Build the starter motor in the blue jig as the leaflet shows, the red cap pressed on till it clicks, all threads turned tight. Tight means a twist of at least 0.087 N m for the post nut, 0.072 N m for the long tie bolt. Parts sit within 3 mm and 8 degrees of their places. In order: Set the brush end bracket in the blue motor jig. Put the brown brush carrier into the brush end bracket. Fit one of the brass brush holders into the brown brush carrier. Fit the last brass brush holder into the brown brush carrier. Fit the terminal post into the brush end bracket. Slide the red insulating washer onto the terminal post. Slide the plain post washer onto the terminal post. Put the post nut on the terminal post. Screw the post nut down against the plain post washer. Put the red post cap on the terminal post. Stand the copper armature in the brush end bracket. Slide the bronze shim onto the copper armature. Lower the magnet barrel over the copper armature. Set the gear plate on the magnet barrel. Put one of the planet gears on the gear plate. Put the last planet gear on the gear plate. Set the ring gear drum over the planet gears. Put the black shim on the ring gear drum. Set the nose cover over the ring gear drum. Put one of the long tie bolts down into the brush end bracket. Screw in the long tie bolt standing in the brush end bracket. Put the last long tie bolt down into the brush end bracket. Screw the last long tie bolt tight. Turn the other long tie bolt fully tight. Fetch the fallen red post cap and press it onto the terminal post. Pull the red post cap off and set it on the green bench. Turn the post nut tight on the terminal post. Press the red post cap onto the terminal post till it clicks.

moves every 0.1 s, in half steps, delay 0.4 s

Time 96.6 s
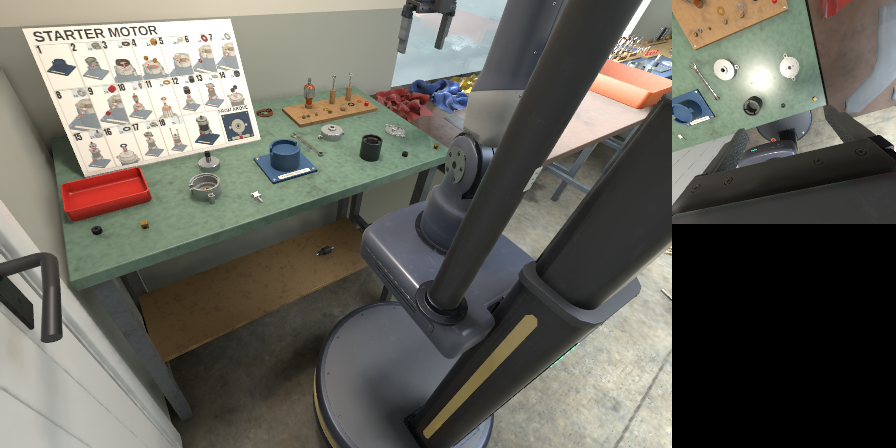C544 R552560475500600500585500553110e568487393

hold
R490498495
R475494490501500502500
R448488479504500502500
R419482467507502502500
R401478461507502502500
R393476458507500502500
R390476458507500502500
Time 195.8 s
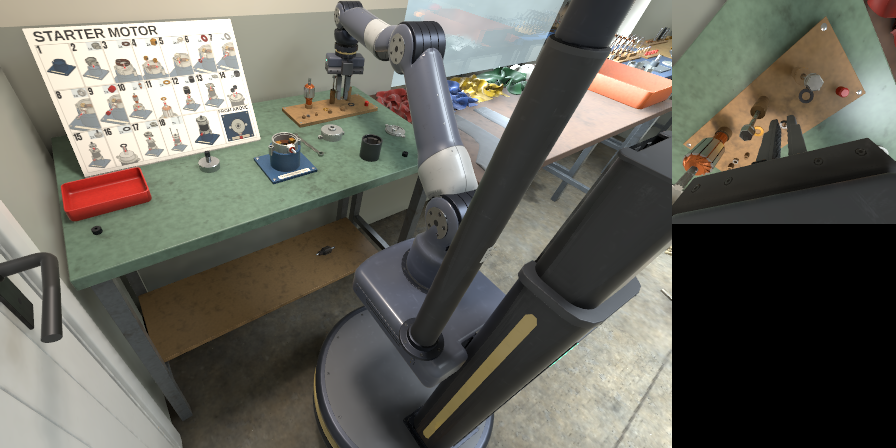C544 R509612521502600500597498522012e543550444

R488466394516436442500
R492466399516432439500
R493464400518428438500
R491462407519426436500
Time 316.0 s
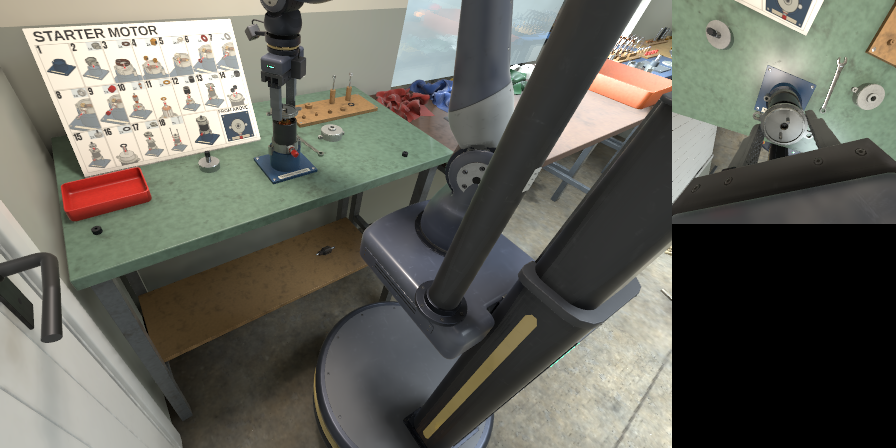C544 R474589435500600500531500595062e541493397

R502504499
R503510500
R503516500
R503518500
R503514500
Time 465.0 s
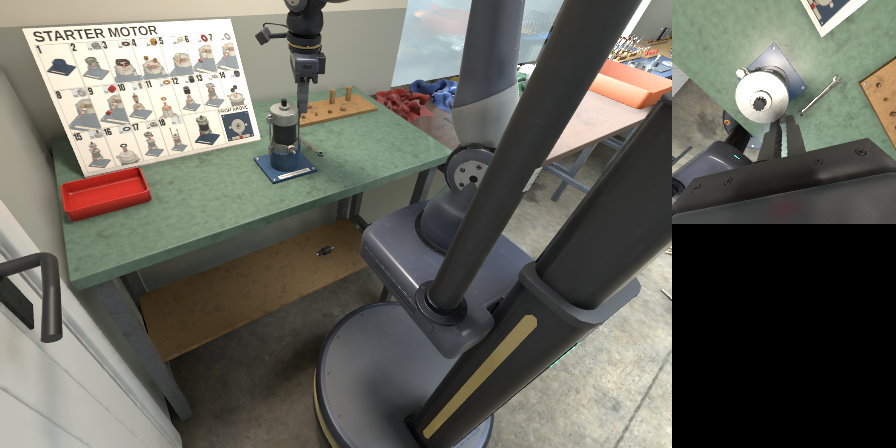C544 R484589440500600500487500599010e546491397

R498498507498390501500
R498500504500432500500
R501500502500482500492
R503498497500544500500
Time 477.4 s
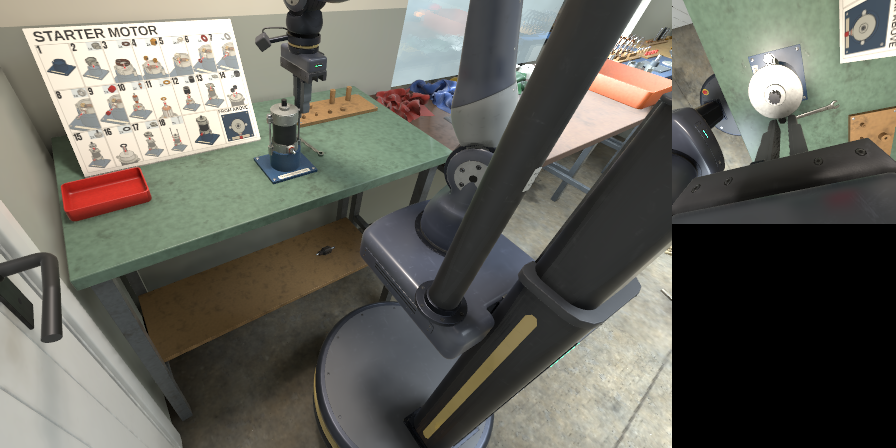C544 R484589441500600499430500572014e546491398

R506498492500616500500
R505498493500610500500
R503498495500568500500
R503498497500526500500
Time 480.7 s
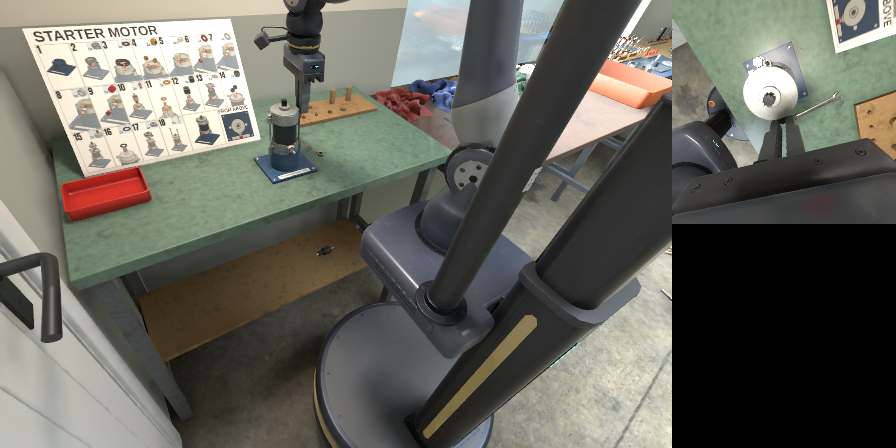C544 R484589440500600500462500592009e546491398

R498500507500384500500
R498500507501390502500
R500498503501430502500
R501498502500482500492
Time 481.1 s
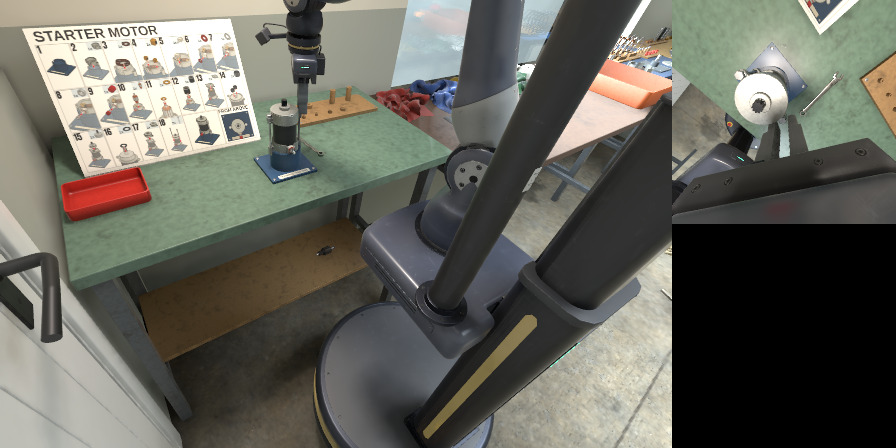C544 R484589440500600499476500597014e546491397

R503498497500546500500
R506500495500596500500
R505500493500616500500
R505500493500610500500
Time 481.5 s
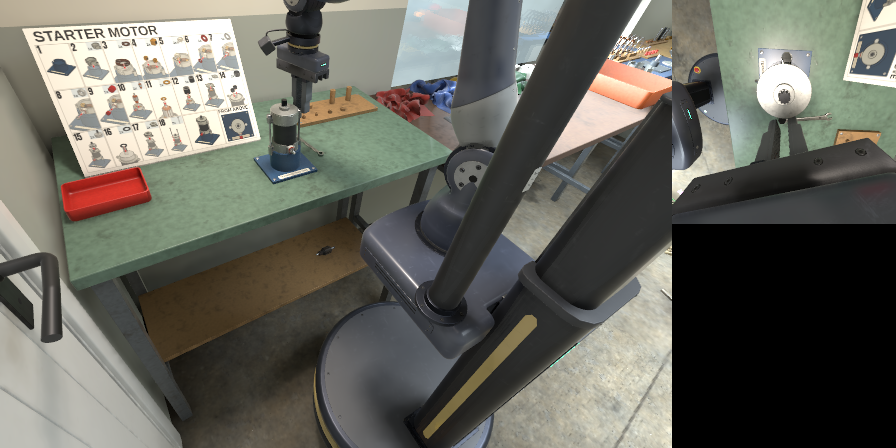C544 R483589441499600499418500557014e545491398

R503500495500570500500
hold
hold
hold
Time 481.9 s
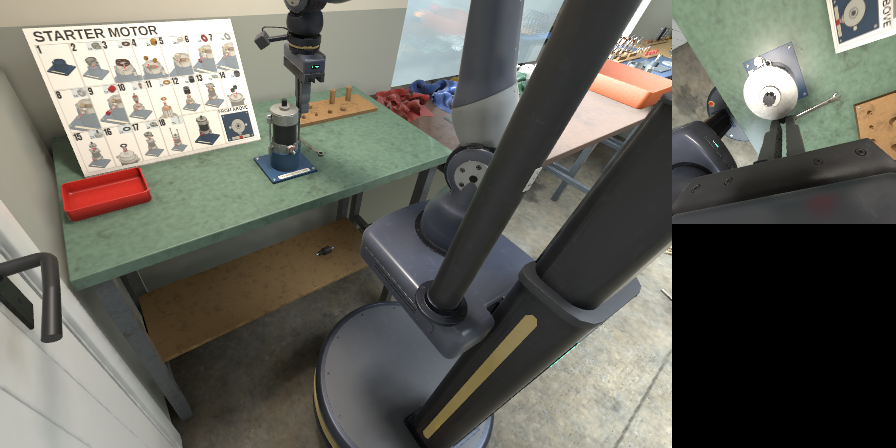C544 R484589440500600500461500592009e546491398

hold
R500500503500452500505
R500500506500402500500
R498500507500382500500
R497498505500390500500
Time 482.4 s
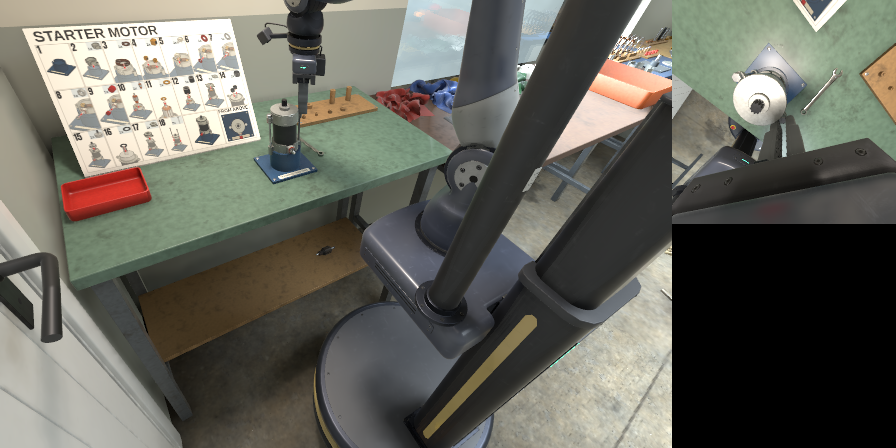C544 R484589440500600500491500600009e546491397

R498498504500430500500
R501498502500478500492
R503498500500506500500
R502500499500516500500
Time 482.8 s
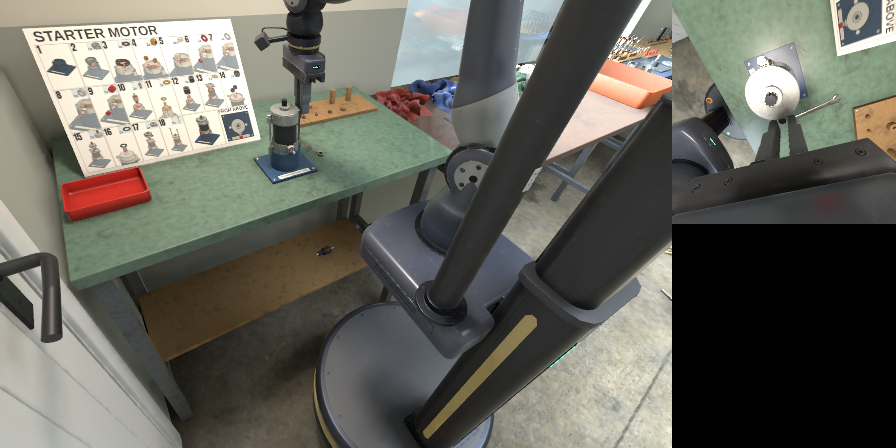C544 R484589441500600500438500579014e546491398

R502500499500512500500
hold
hold
R502500499500502500504
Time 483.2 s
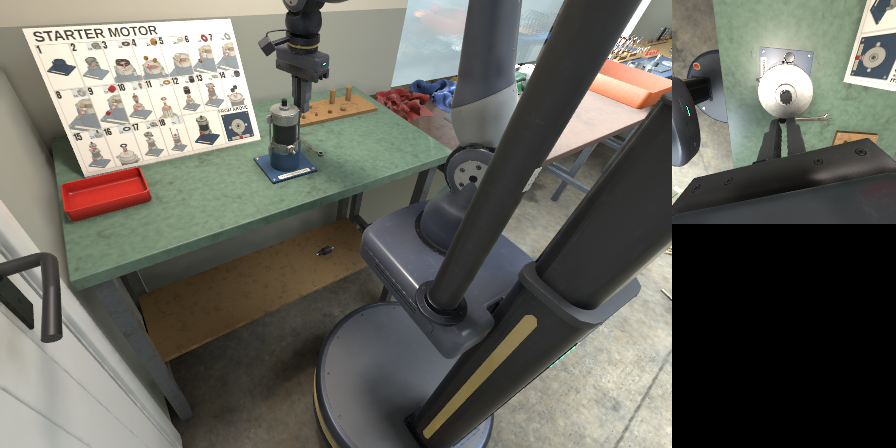C544 R483589441500600500419500558010e545491398

hold
hold
R503500497500544500500
R505500496500580500500
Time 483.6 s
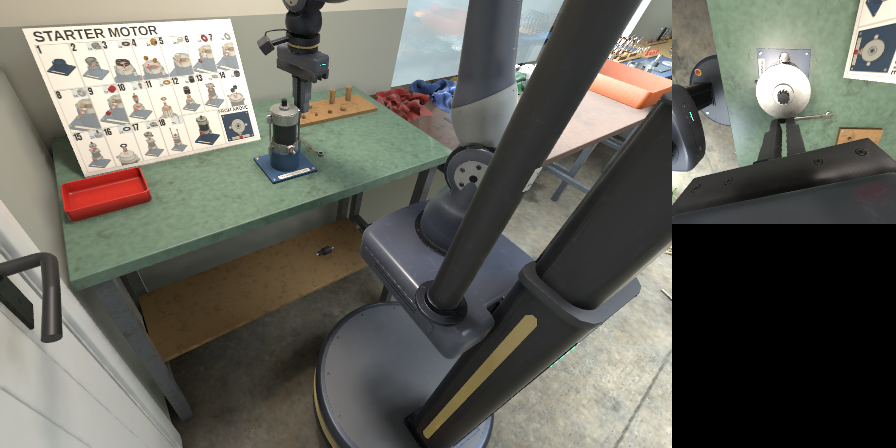C544 R483589441500600500422500562010e545491398

R505500496500562500500
hold
hold
hold
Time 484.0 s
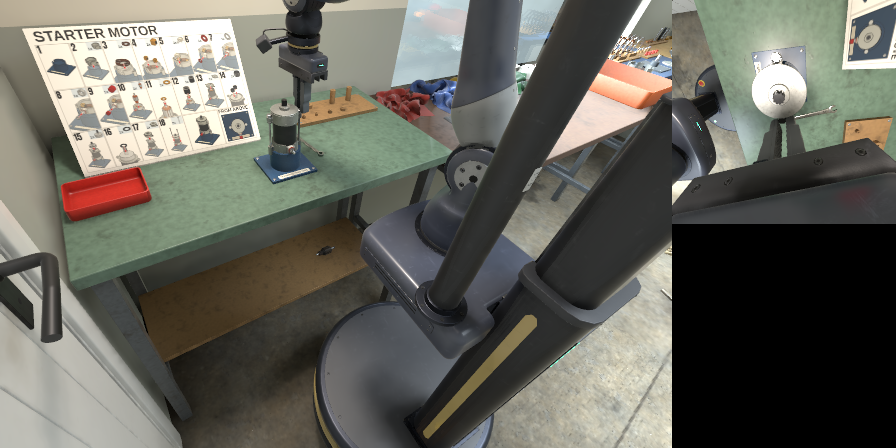C544 R484589441500600500437500578010e545491398

R503498497500546500500
R503498495500584500500
R503498497500560500500
R503500500500520500500
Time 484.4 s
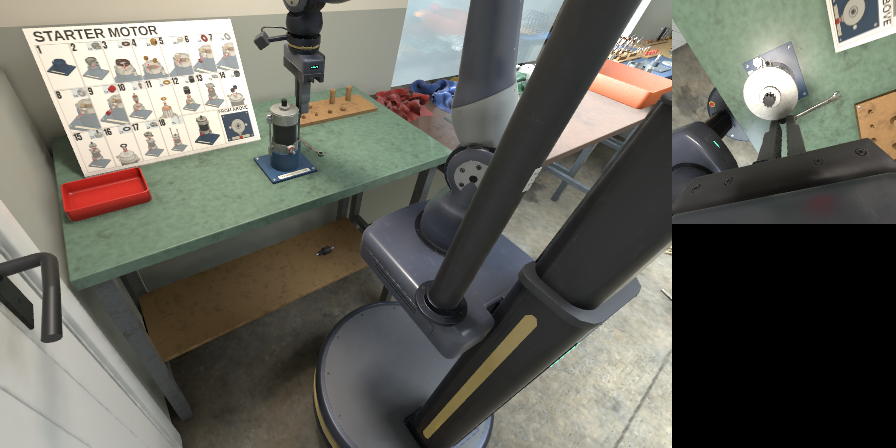C544 R484589440500600500452500588010e546491398

R503500500
hold
R503498500500502500500
R502498499500510500500
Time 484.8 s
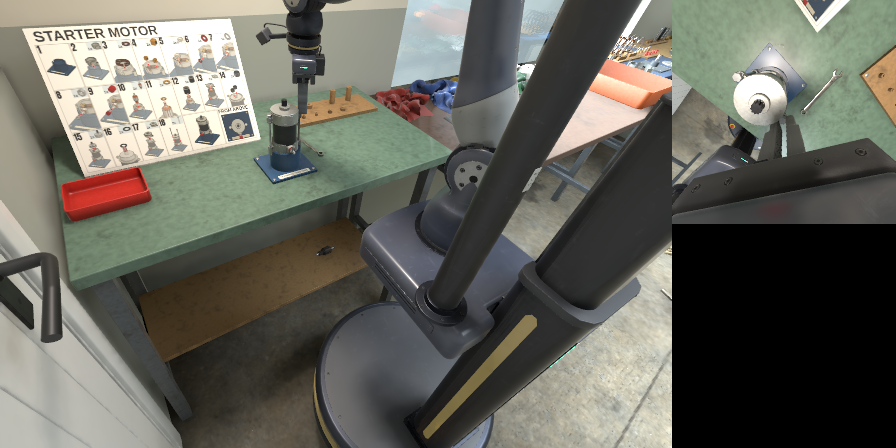C544 R484589440500600500490500600009e546491397

R502498499500518500500
R502498499500514500500
hold
hold
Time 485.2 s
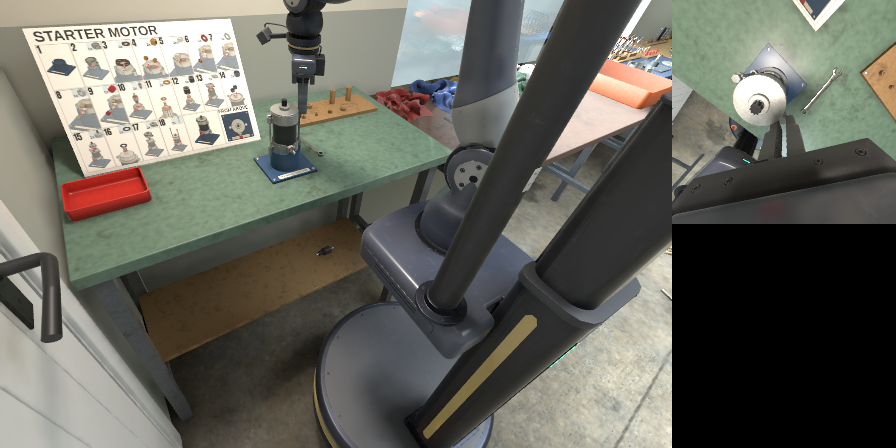C544 R484589440500600500493500600009e546491397

hold
hold
hold
R501500502498464501510
R501500504500428503505
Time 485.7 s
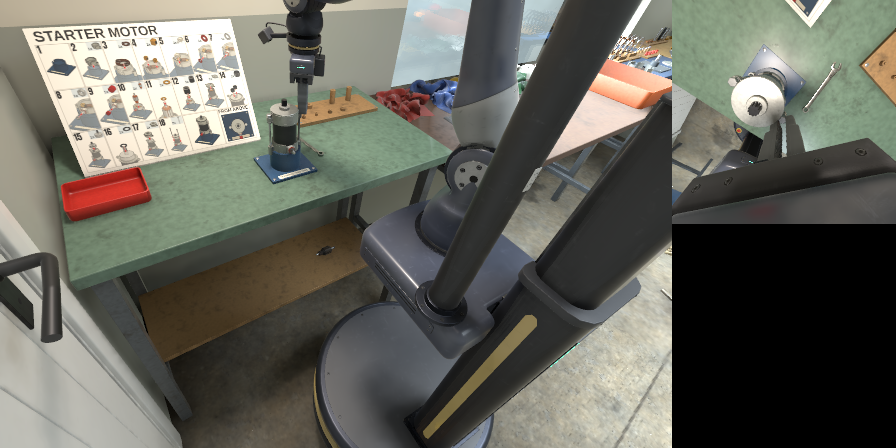C544 R484589440500600500500500600009e546491397

R500498506501414502500
R500498506500414500500
R498500504500412500500
R498500504500420500500
R500498503500450500500
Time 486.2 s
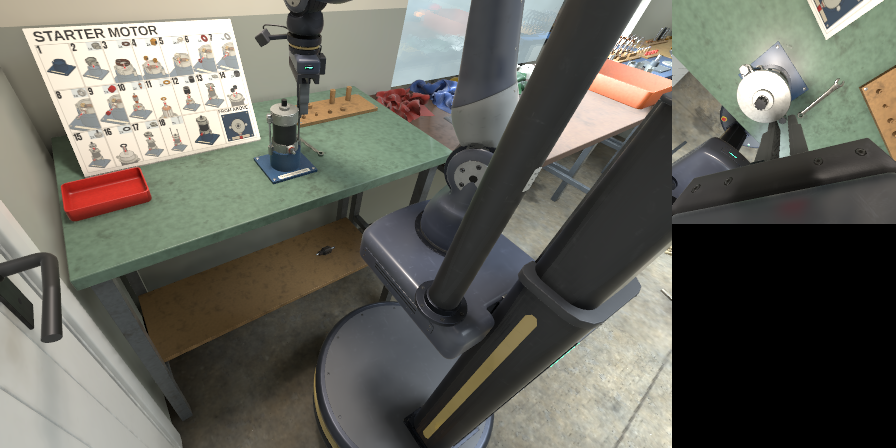C544 R484589440499600499467500594014e546491398

R501498502500484500492
R502500499500508500500
R502500499500518500500
hold
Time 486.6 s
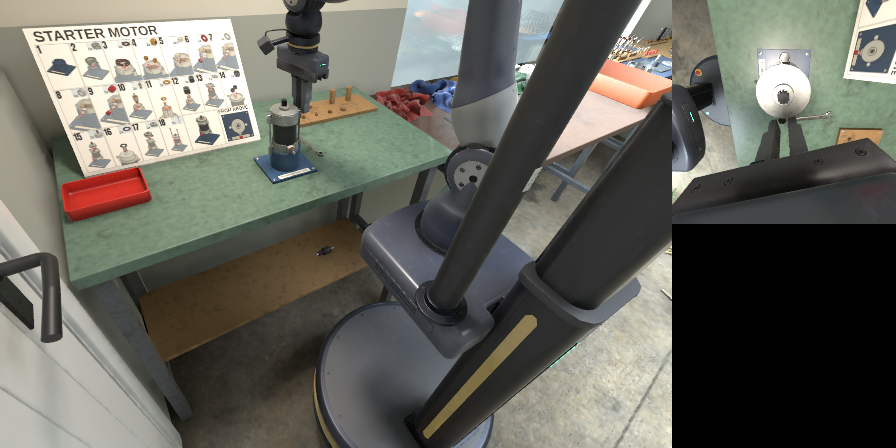C544 R483589441500600499419500558014e545491398

hold
R502500499501502502500
hold
hold
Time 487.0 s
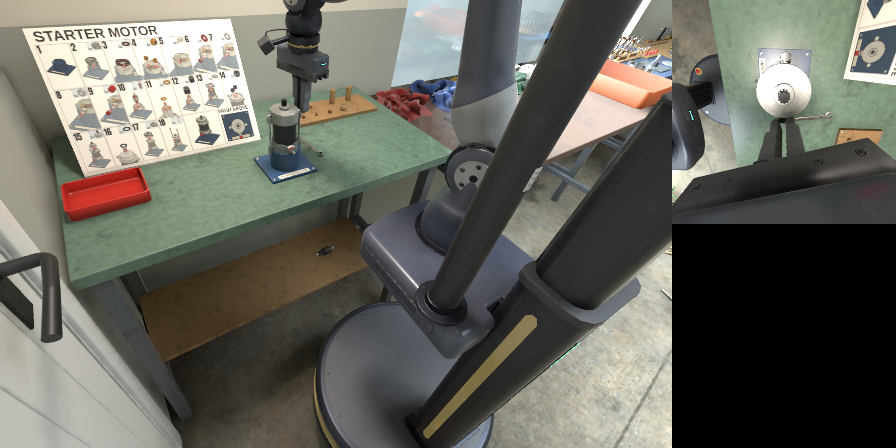C544 R483589441500600499421500562009e545491398

R503500497499544498500
R505500496499582498504
R503500497500560500500
hold
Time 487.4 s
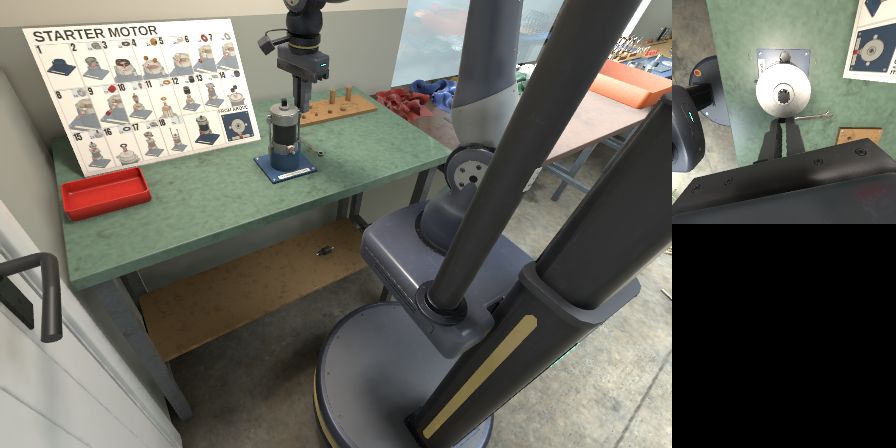C544 R484589441499600500422500562009e546491398

R500500500500506500500
hold
hold
hold
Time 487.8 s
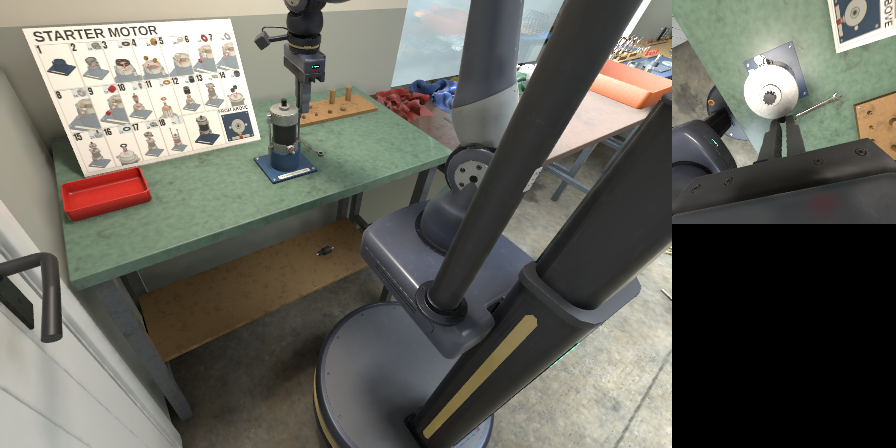C544 R484589441500600500452500587010e546491398

R500500500500500503510
R500500500500500503504
hold
hold
hold
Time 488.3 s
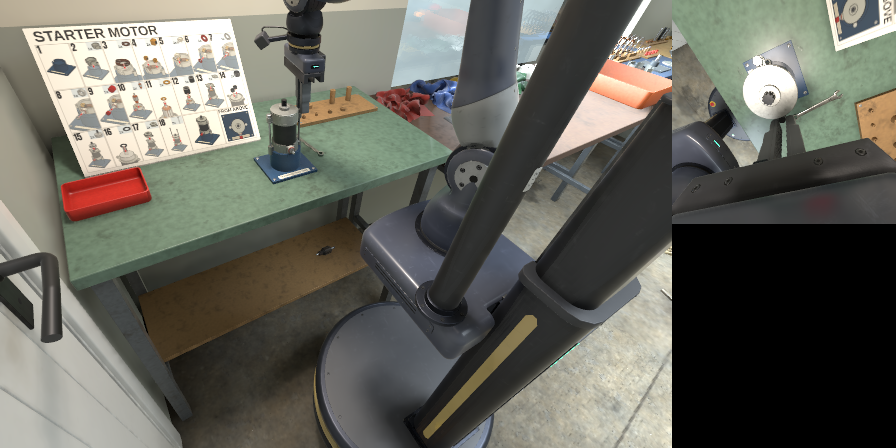C544 R484589440500600500453501588010e546491398

hold
R503490500
R503480500
R503462500
R502448499
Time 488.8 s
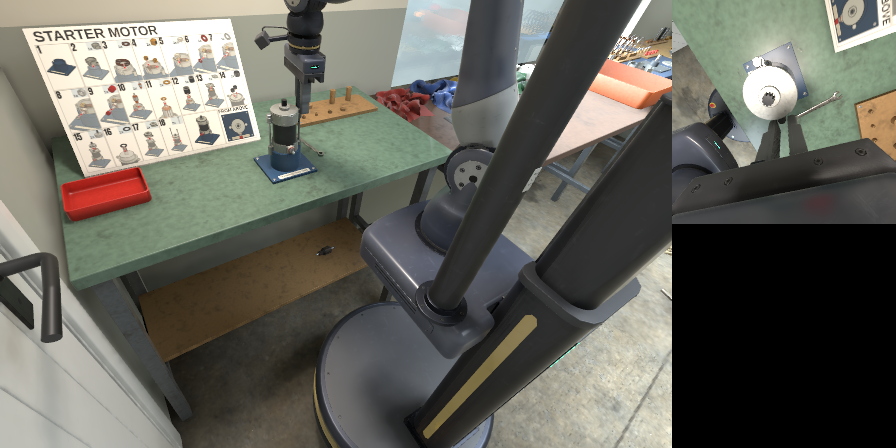C544 R484589440499600499453500588014e546491398

R502438499500504500500
R500440497500512500500
R495454494500532500500
R488472489499552498506
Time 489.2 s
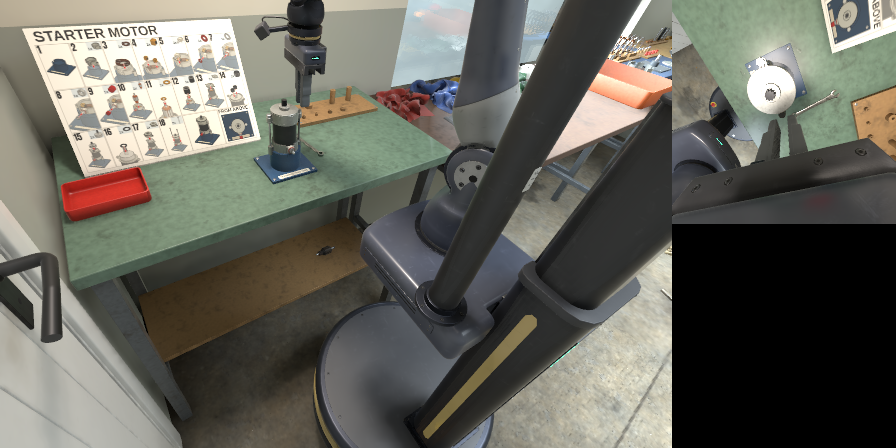C544 R484583441499600499453500588014e548490397

R481486487499570498500
R478494487500584500500
R477500485500590500500
R477500485500590500500
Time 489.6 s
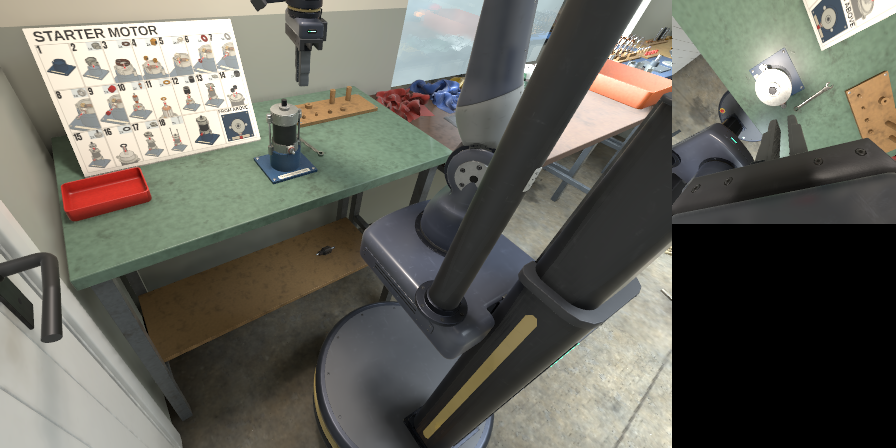C544 R483572439499600500469500595014e551489394

R478502487500588500500
R481504487500590500500
R481510487500592500500
R482512489500590500500
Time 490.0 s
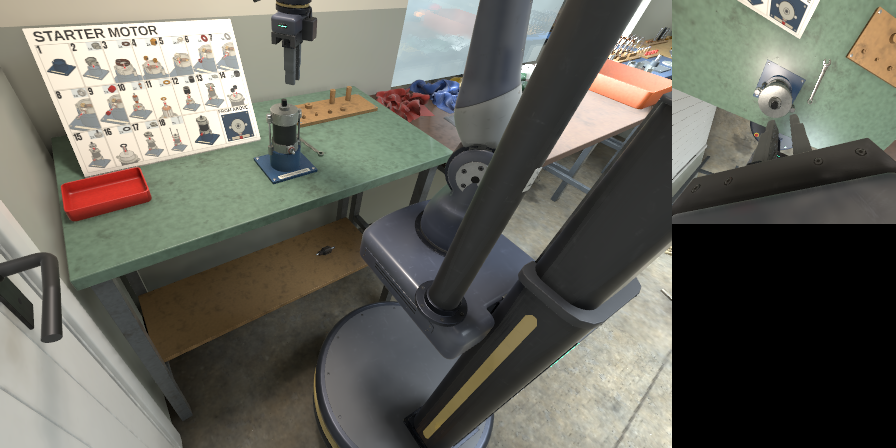C544 R478571436500600500530500595020e548490394

R482514489500590500500
R484516487500592500500
R485518489500590500500
R485518489500592500500
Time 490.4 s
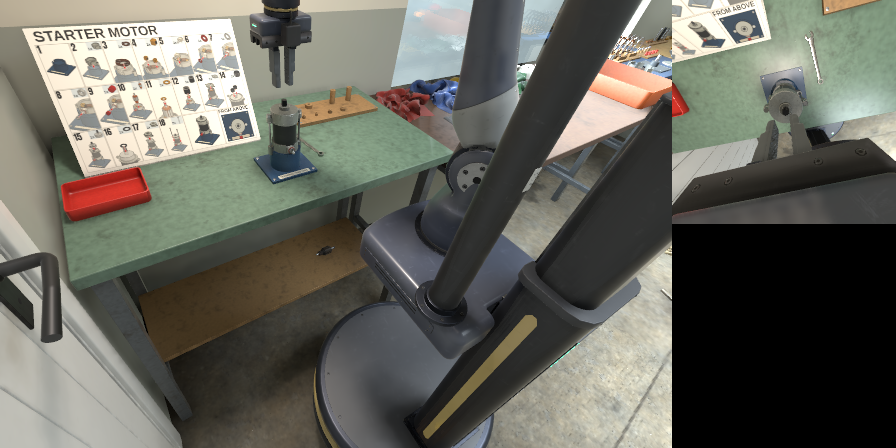C544 R473573433501600500583500555020e545491395

R484518490501592502500
R482518489501590502500
R487518490498576501500
R491520492498564501500
